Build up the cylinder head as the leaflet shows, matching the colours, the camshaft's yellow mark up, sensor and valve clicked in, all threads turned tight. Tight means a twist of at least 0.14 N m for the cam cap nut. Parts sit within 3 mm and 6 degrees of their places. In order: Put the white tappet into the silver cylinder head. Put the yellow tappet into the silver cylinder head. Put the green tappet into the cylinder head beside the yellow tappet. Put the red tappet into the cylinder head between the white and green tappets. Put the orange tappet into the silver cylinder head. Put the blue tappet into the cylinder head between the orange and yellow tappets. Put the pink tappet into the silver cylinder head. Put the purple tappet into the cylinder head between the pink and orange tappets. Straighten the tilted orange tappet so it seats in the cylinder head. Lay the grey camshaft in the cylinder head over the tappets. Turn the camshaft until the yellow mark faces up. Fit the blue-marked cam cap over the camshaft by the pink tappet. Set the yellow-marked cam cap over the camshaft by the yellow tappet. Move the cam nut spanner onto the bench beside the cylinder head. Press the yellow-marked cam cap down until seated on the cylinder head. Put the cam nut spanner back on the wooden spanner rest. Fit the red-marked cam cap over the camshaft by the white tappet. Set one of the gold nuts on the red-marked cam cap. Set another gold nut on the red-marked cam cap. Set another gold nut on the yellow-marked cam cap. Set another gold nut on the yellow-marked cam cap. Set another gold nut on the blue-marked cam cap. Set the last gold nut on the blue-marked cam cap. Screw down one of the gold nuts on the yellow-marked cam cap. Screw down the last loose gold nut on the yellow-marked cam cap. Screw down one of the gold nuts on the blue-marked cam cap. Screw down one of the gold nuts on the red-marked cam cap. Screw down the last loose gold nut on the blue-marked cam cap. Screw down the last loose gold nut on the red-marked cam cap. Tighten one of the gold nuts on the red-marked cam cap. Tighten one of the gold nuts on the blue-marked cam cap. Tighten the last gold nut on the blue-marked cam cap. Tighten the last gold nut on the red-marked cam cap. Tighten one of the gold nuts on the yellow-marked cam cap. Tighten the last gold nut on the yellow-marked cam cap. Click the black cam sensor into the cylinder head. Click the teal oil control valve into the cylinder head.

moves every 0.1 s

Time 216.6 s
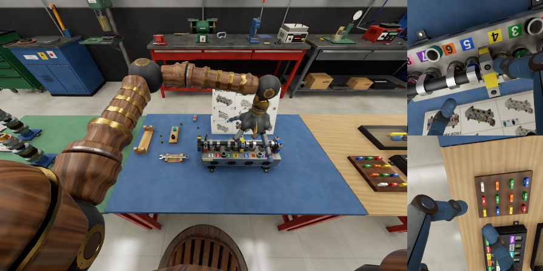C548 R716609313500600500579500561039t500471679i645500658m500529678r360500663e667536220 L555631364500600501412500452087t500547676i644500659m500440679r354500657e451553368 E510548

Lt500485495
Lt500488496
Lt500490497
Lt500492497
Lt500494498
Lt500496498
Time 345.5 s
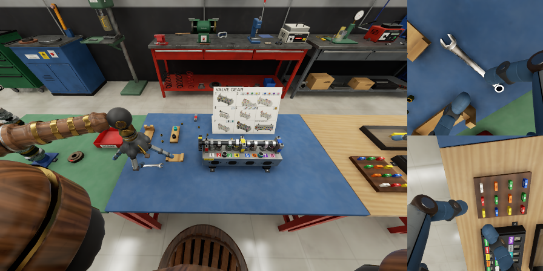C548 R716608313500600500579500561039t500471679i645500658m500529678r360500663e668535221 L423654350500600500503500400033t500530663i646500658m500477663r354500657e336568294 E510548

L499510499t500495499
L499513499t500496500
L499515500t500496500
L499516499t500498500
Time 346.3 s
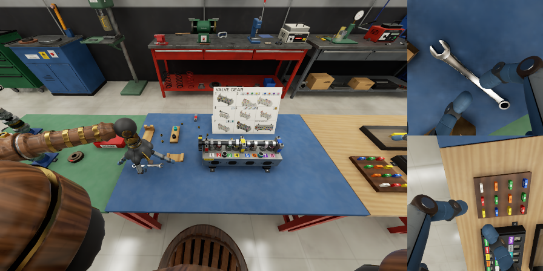C548 R716608313500600500579500561039t500471679i645500658m500529678r360500663e668535221 L422667350500600500503500400021t500522662i643500660m500481662r355500659e337576294 E510548

L499506500i504500497
Li503500497r498500498
Li501500499r497500497
Lr497500497
Lr495500496
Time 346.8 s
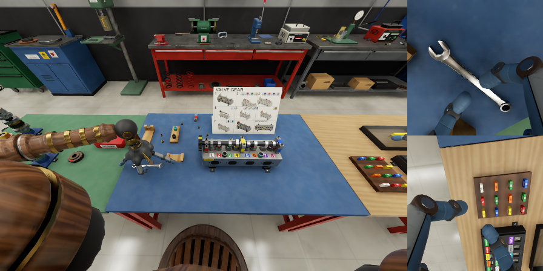C548 R716608313500600500579500561039t500471679i645500658m500529678r360500663e668535221 L422668350500600500503500400023t500522663i646500657m500479663r359500662e337577294 E510548

L499502499r497500497
L500505498500501499500
L500507498r495500496
L499507499r497500497
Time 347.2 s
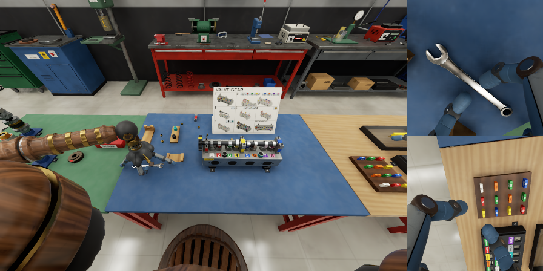C548 R716608313500600500579500561039t500471679i645500658m500529678r360500663e668535221 L423670350500600500502500400024t500522663i646500658m500479663r358500661e337578294 E510548

L499506500500500500500
L499505499r495500496
L499504499r497500497
hold
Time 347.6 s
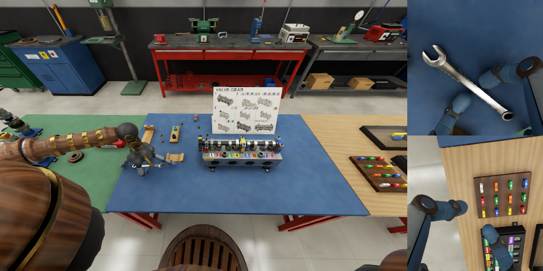C548 R716608313500600500579500561039t500471679i645500658m500529678r360500663e668535221 L422672350500600500502500400023t500522663i646500658m500479663r358500661e337580294 E510548

Lr495500496
Lr497500497
Lr495500495
Lt500495500m500505500
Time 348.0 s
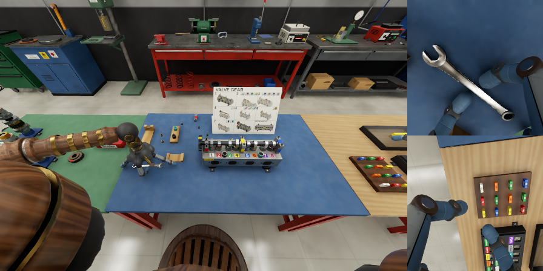C548 R716608313500600500579500561039t500471679i645500658m500529678r360500663e668535221 L422672350500600500502500400023t500522663i646500658m500479663r359500662e337580294 E510548

hold
Lt500495500m500505500
Lt500495500m500505500
Lt500495500m500505500
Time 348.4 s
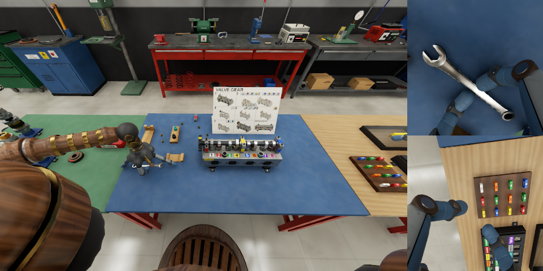C548 R716608313500600500579500561039t500471679i645500658m500529678r360500663e668535221 L422672350500600500502500400010t500515663i646500658m500485663r359500662e337580294 E510548

Lt500495500m500505500
Lt500500499m500501499
Lt500498498i498500502m500504497r496500496
Lt500497497i495500504m500505495r499500499
Li494500505r501500501
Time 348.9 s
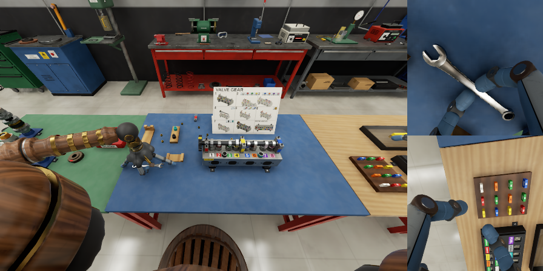C548 R716608313500600500579500561039t500471679i645500658m500529678r360500663e668535221 L422672350500600500502500400008t500513663i644500659m500486662r360500663e337580294 E510548

Li494500505m500505497r501500501
Li492500506m500504498r502500501
hold
hold
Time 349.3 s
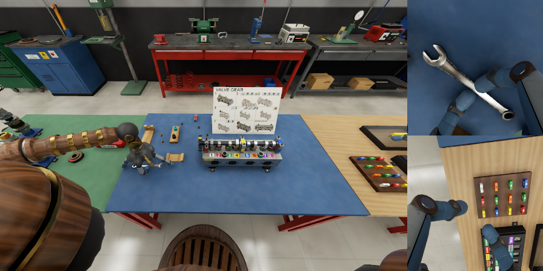C548 R716608313500600500579500561039t500471679i645500658m500529678r360500663e668535221 L422672350500600500502500400007t500513662i637500665m500486662r362500664e337580294 E510548

L499500499i494500504r506500504
L499499499r508500506
L499496499
L499494499i494500504r507500505
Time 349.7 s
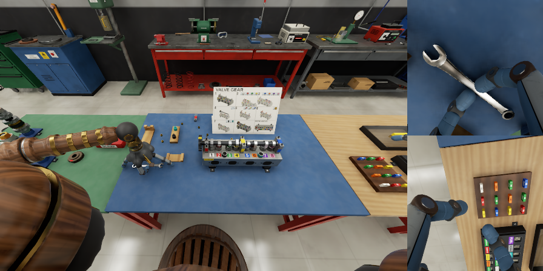C548 R716608313500600500579500561039t500471679i645500658m500529678r360500663e668535221 L422671350500600500502500400006t500513662i634500667m500486662r366500667e337579294 E510548

L500493499
L499491499
L499490500
L499490500
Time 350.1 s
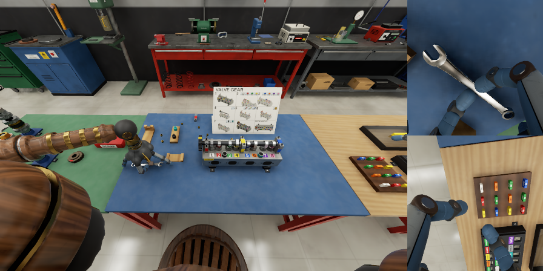C548 R716608313500600500579500561039t500471679i645500658m500529678r360500663e668535221 L423668350500600500502500400006t500513662i630500670m500486662r370500670e337578293 E510548

L499491499
L499491499
L499493500
hold
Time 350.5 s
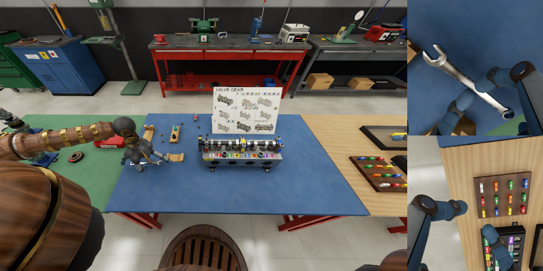C548 R716608313500600500579500561039t500471679i645500658m500529678r360500663e668535221 L423664350500600500502500400006t500513662i630500670m500486662r370500670e337576293 E510548

hold
L500499499
L502496499
L506493499500501500500
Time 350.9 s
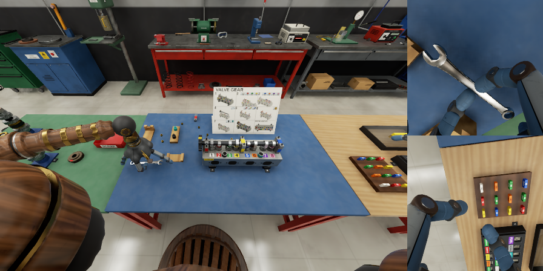C548 R716608313500600500579500561039t500471679i645500658m500529678r360500663e668535221 L423663350500600500502500400006t500513662i630500670m500486662r370500670e337575294 E510548

L509490500500502500500
L512488501500504500500e505490516
L515486501500507500500e508490520
L518486501500511500500e509491522
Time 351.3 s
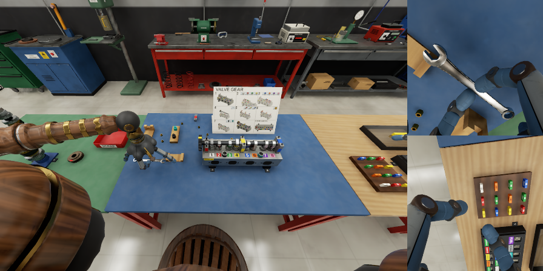C548 R716608313500600500579500561039t500471679i645500658m500529678r360500663e668535221 L430658350500600500494500400006t500513662i630500670m500486662r370500670e339572300 E510548

L520488502500517500500
L520492502500523500500
L516494503500528500500
L513497502500531499500
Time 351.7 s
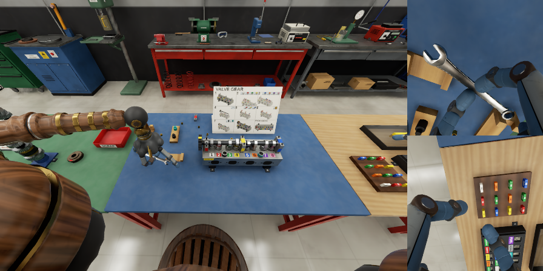C548 R716607313500600500579500561039t500471679i645500658m500529678r360500663e667534220 L438654352499600500458500409006t500513662i630500670m500486662r370500670e343568309 E510548

L510498501500532499500e506492512
L508498501500532500500
L507498501500532500500
L507499501500532499500
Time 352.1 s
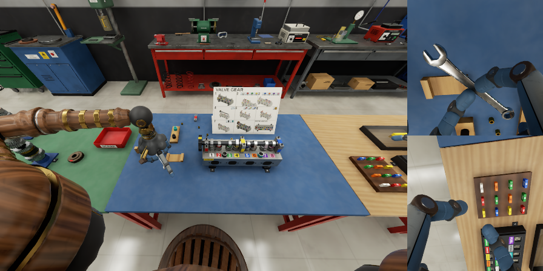C548 R716608313500600500579500561039t500471679i645500658m500529678r360500663e667535220 L442654352500600500420500440006t500513662i630500670m500486662r370500670e346566315 E510548

L507499501500532499500e507494510
L506499501501532500500e508493511
L506499501501532500500e507494510
L506499500500532500500e507495510
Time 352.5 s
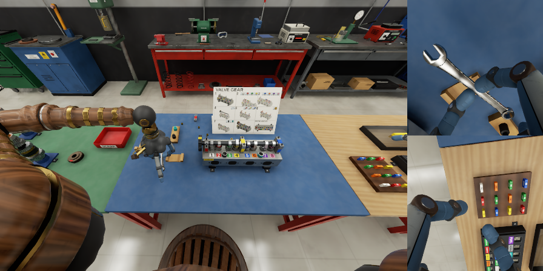C548 R716608313500600500579500561039t500471679i645500658m500529678r360500663e667535220 L445654353500600500401500486006t500513662i630500670m500486662r370500670e348563318 E510548

L505499501500532500500e508495510
L505499502500532500500e506493509
L505500502500532500500
L504501503500533500500
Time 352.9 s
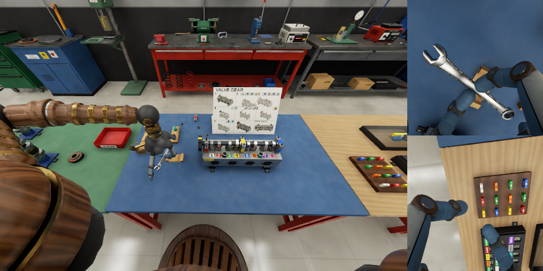C548 R716608313500600500579500561039t500471679i645500658m500529678r360500663e667535220 L448654354499600500406500535006t500513662i630500670m500486662r370500670e351561322 E510548

L503501505500533499500
L503501506500532499500
L503502506500532500500e507495509
L503502507501532500500e508495509
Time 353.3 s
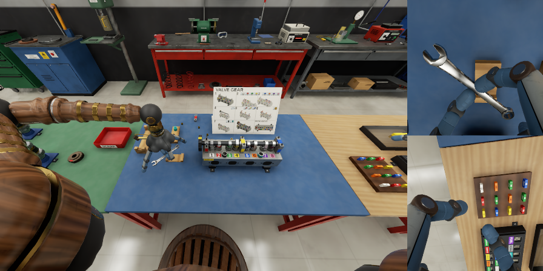C548 R716608313500600500579500561039t500471679i645500658m500529678r360500663e668535220 L450655357500600500434500576006t500513662i630500670m500486662r370500670e353559325 E510548

L503502508501532500500e508495509
L503503508500532500500
L505506510500532500500
L506509512500531499500
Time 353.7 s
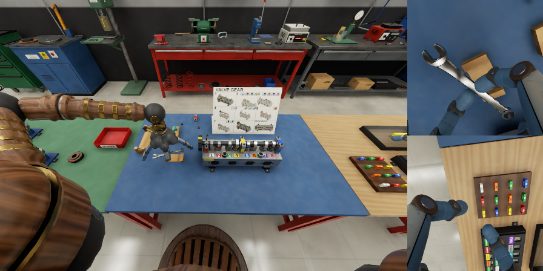C548 R716608313500600500579500561039t500471679i645500658m500529678r360500663e667535220 L452658362500600500478500597006t500513662i630500670m500486662r370500670e356558329 E510548

L505511512501525499500
L504513509501517500500
L503511506500510500500
L502508504
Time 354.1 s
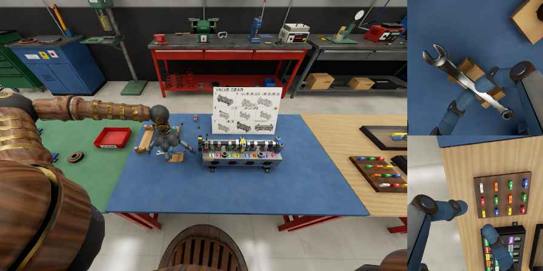C548 R716608313500600500579500561039t500471679i645500658m500529678r360500663e667535220 L454663366500600499501501600006t500513662i630500670m500486662r370500670e360562332 E510548

L500504502501501500500
hold
hold
hold
hold
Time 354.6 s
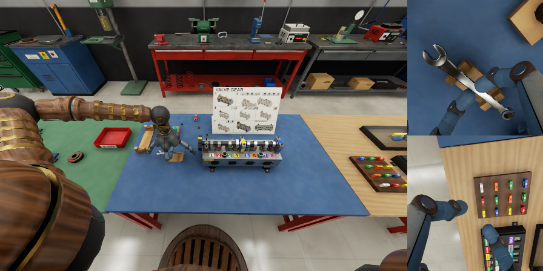C548 R716608313500600500579500561039t500471679i645500658m500529678r360500663e667535220 L454664366500600500502500600006t500513662i630500670m500486662r370500670e360562333 E510548

L499502499
L499505499
L499507499
L499508499500501500500e503503503
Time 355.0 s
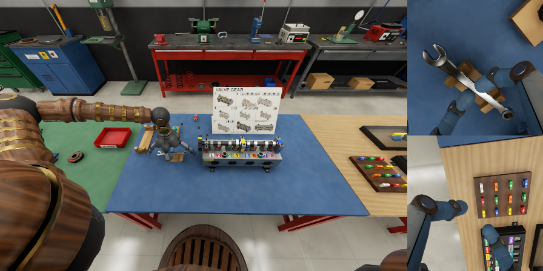C548 R716608313500600500579500561039t500471679i645500658m500529678r360500663e667535220 L454666366500600500502500600006t500513662i630500670m500486662r370500670e360564333 E510548

L499507499e503503503
L499505499e501502502
hold
L499501499
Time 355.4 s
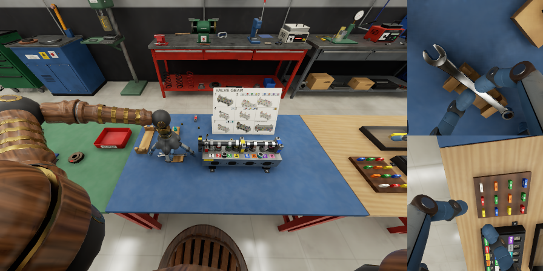C548 R716609313500600500579500561039t500471679i645500658m500529678r360500663e667535220 L454669366500600500502500600006t500513662i630500670m500486662r370500670e360565334 E510548

hold
hold
hold
hold
Lt500499499m500502499
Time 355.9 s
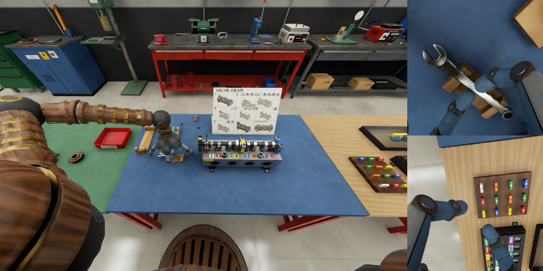C548 R716609313500600500579500561039t500471679i645500658m500529678r360500663e667535220 L454669366500600500502500600006t500513662i630500670m500486662r370500670e361565334 E510548

Lt500501500m500501500
Lm500499500
Lt500502500m500498500
Lt500503500m500497500
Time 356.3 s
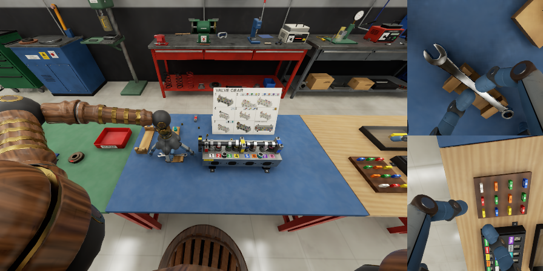C548 R716609313500600500579500561039t500471679i645500658m500529678r360500663e667535220 L454669366500600500502500600008t500514662i630500670m500486662r370500670e361565334 E510548

Lt500508500i507500495m500492500r493500495
Lt500512500i512500492m500487500r489500492
Lt500516500i513500491m500483500r488500491
Lt500515505i509500493m500482508r491500493
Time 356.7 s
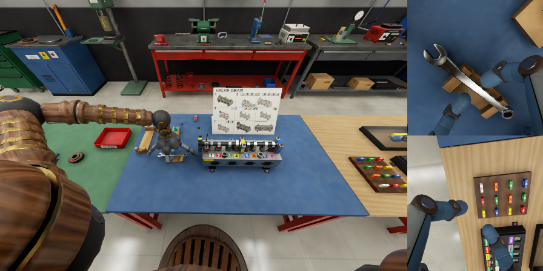C548 R716609313500600500579500561039t500471679i645500658m500529678r360500663e667535220 L454669366500600500502500600033t500527662i641500662m500474662r361500663e361565334 E510548

Lt500516513i505500496m500481515r494500495
Lt500516515i503500497m500481515
Lt500517510m500482509r498500498
Lt500516504m500485503
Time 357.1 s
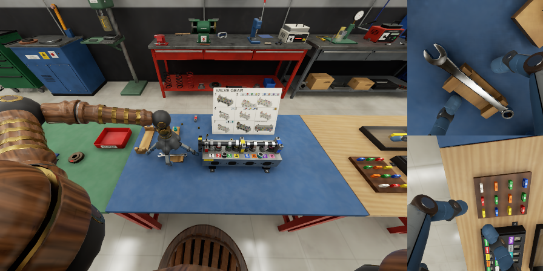C548 R716609313500600500579500561039t500471679i645500658m500529678r360500663e667535220 L454669366500600500502500600077t500548678i645500658m500451678r355500658e361565334 E510548

Lm500489501
Lm500491500
Lt500504500m501493501
Lt500502500
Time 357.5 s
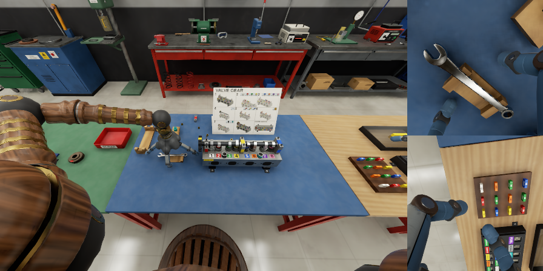C548 R716609313500600500579500561039t500471679i645500658m500529678r360500663e667535220 L454669366500600500502500600099t500559679i646500658m500441679r354500658e361565334 E510548

hold
hold
L499498499m500496500
L499495499
L499491499m500500499
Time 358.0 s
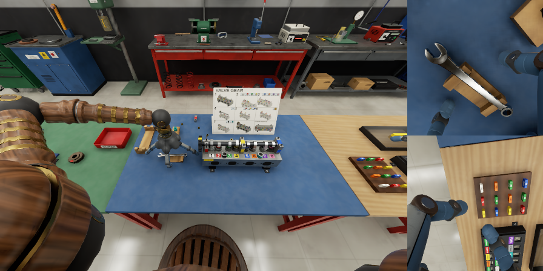C548 R716609313500600500579500561039t500471679i645500658m500529678r360500663e668535220 L454668366500600500502500600103t500560679i646500658m500437679r354500658e361565334 E510548

L499488499m500503500
L499486499
L496486498
L490487495
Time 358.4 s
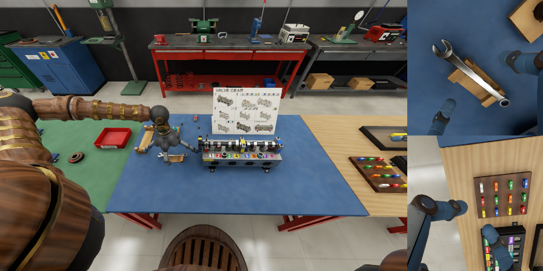C548 R716609313500600500579500561039t500471679i645500658m500529678r360500663e667535220 L453662365500600500503500600100t500560679i646500658m500440679r354500658e359561332 E510548

L483491493
L478495491
L476498489
L475500489e486494480
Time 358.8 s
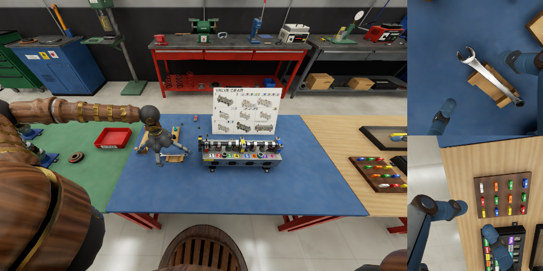C548 R716609313500600500579500561039t500471679i645500658m500529678r360500663e668535220 L444660361500600500502500600100t500560679i646500658m500440679r354500658e353559324 E510548

L477500490
L481499492
L488499494
L494500497
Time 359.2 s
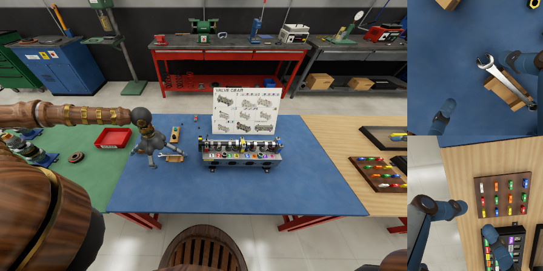C548 R716609313500600500579500561039t500471679i645500658m500529678r360500663e668535220 L438660359500600500502500600100t500560679i646500658m500440679r354500658e348557317 E510548

hold
hold
hold
L499503499
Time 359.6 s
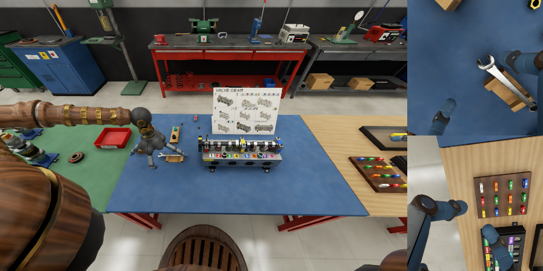C548 R716609313500600500579500561039t500471679i645500658m500529678r360500663e668535220 L438660359500600500502500600100t500560679i646500658m500440679r354500658e348556317 E510548

L499507499
L499510499
L499511499500499500500
L499512499
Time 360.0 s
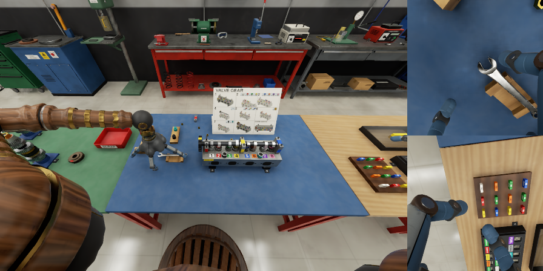C548 R716609313500600500579500561039t500471679i645500658m500529678r360500663e668535220 L438665359500600500502500600100t500560679i646500658m500440679r354500658e348559317 E510548

L499513499
L498511499
L498508499
L499504497
